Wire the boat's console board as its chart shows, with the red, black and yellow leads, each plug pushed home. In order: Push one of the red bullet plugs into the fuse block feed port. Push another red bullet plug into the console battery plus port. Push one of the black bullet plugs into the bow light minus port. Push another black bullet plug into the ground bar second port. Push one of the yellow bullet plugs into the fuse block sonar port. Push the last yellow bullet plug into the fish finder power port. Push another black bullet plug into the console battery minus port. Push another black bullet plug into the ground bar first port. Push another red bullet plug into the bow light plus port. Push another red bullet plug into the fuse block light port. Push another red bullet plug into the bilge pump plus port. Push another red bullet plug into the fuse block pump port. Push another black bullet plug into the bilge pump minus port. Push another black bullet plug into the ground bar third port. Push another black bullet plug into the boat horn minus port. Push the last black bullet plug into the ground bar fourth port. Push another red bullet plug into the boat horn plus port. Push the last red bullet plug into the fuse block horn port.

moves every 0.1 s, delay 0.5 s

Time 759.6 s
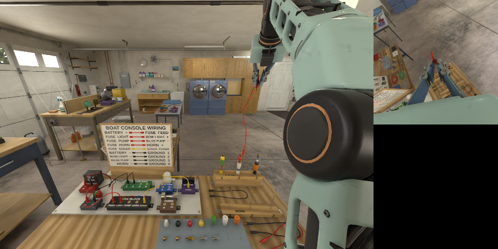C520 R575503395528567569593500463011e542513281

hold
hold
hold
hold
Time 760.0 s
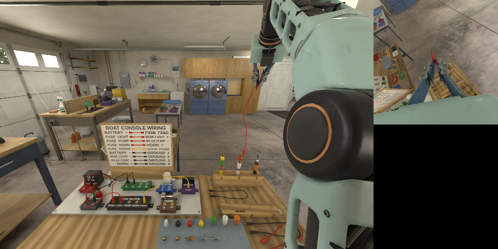C520 R575503395528567569593500463011e542513281

R498500499
R496500497
R493500495499500501500
R490500493498500501500
R487500492497500501500
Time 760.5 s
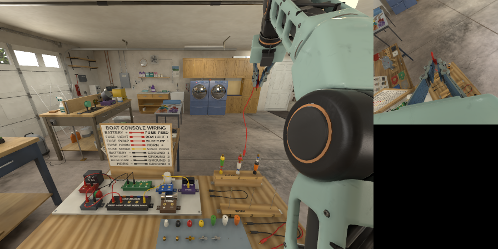C520 R575503395528567569593500463011e542513281

R484500489497500501500
R482502487496500502500
R479504485496500502500
R475506485495500502500
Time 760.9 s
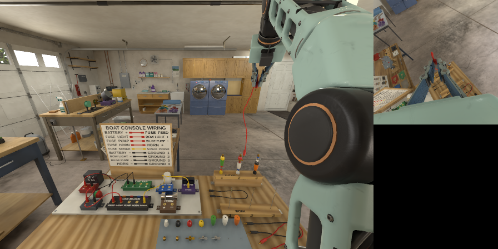C520 R573503394528567569593500463011e541512279

R471508483494500502500
R469509482494500502500
R466511480493500503500
R463512478493500503500
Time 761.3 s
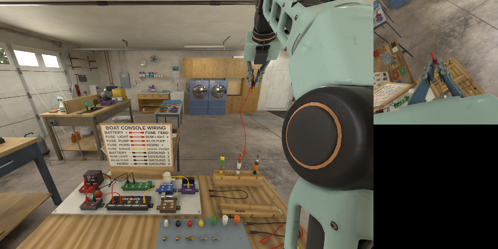C520 R566503389526571565593500463011e539512278

R460514478492500503500
R459514477492500503500
R458515477492500504500
R458517477492500504500
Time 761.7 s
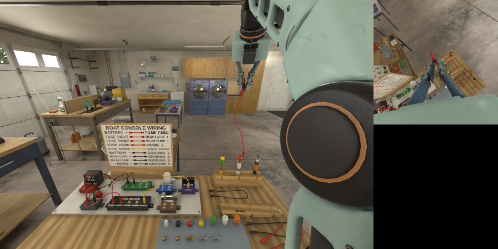C520 R554507382524577560593500463011e536510273

R459517478491500503500
R457518478491500504500
R457518479492500504500
R458516478492500503500
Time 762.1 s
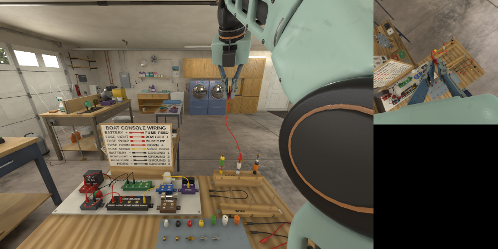C520 R537512372521583551593500462011e533510269

R456516477491499504500
R457515478491499504500
R457515478492500504500
R456515476492500504500
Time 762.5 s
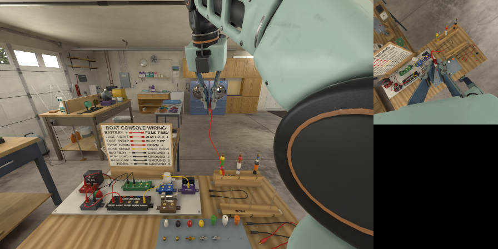C520 R518520362516590540593500462011e531509268

R457515476492500503500
R456515476492500504500
R456515476491500504500
R457514477491500504500e490506516
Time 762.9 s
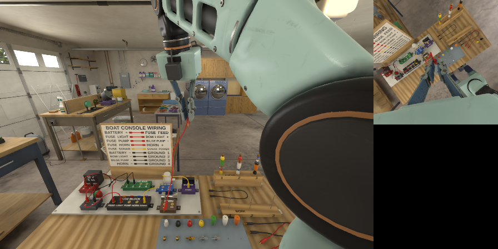C520 R499527352512595529593500463011e528510270

R457515477492500504500e489506516
R458515476492500504500
R458514476492499504500
R461514478493500503500
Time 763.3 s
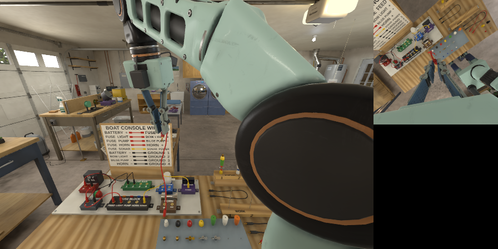C520 R479534342507598517593500462011e524511274

R463514480493500503500
R467513482494500503500
R471512484494500503500
R474510485495500503500
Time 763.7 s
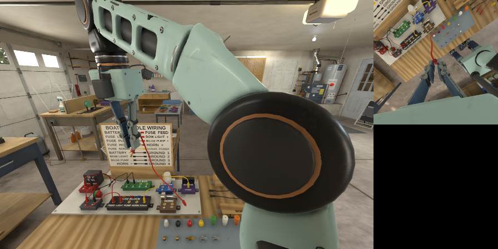C520 R460540331502600505593500462011e519513280

R477508487496500502500
R480507488496500502500
R482506490496500502500
R486505493
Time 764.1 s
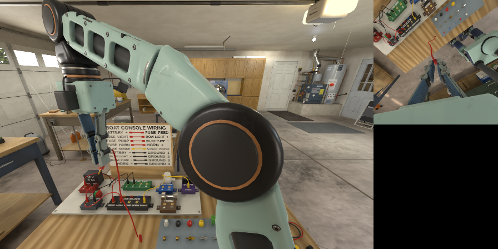C520 R444546323498600495593499462011e512517285

R489504494498500501500
R492502496
R495501498499500501500
R498501499
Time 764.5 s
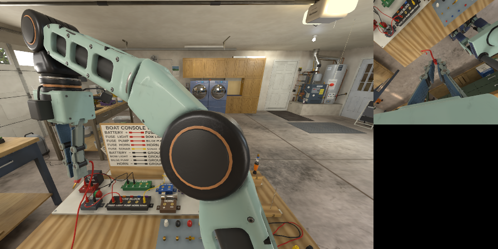C520 R434550317495599488593500463011e506519287

R500500499
hold
hold
hold
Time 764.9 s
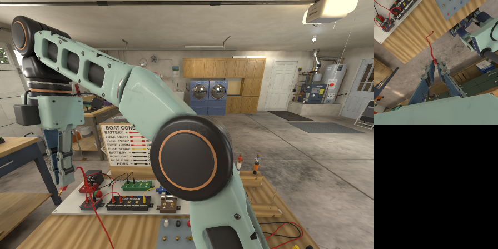C520 R428552314494599484593500462011e503521289

hold
hold
hold
hold
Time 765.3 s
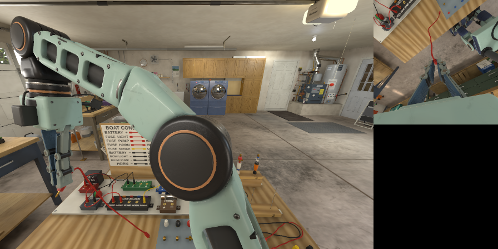C520 R428552313493598484593500462011e503521289

hold
hold
hold
hold
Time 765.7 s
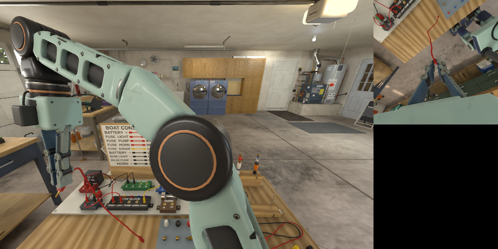C520 R428552313493598484593500462011e503521289

hold
hold
hold
hold
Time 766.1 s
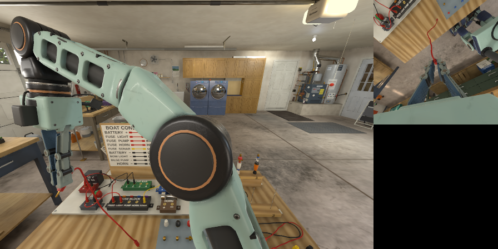C520 R428552313493598484593500462011e503521289

hold
hold
hold
hold
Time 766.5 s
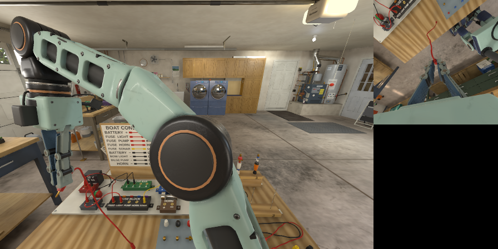C520 R428552313493598484593500462011e503521289

hold
hold
hold
hold
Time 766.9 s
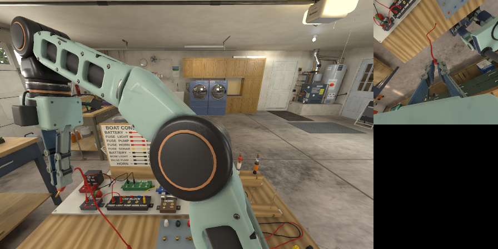C520 R428552313493598484593500462011e503521289

hold
hold
hold
hold
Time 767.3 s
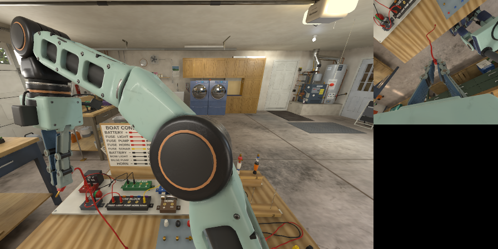C520 R428552313493598484593500462011e503521289

hold
R500505500
R500511501
R501519502
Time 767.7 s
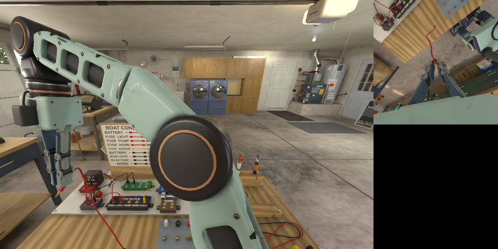C520 R428552313493598484593500462011e503521289

R503526505
R507529510
R510531515
R513529521
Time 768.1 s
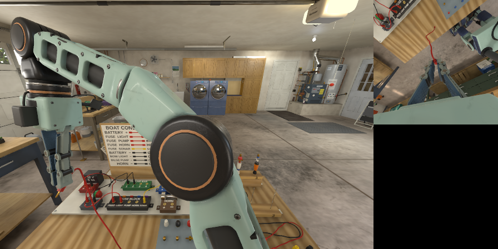C520 R428553313493598484593500462011e504521289

R515527524
R516526526
R517526527
R515526529502499499500
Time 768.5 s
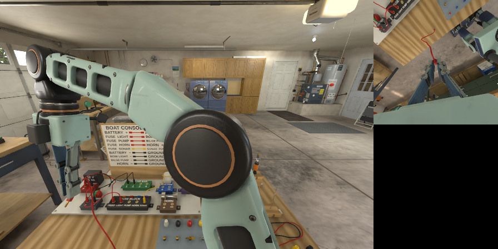C520 R429564316494599484593500463011e508519288

R513525532505498498500e503505513
R511526537508497497500
R509526540511495497500
R506526541513494496500
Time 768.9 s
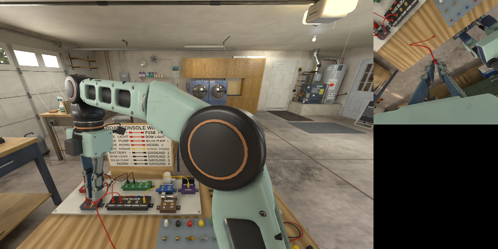C520 R435576326493598484593500462011e513518289

R506526543514494495500
R506526545515494496500
R506526545516494497500
R507524544515494497500
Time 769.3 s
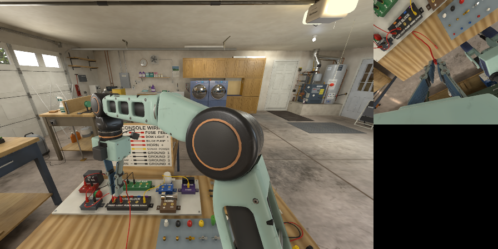C520 R441588340496599490594500465011e514520295

R509525544515494497500
R510526544515494498500
R512525543516493498500
R513524543515494498500
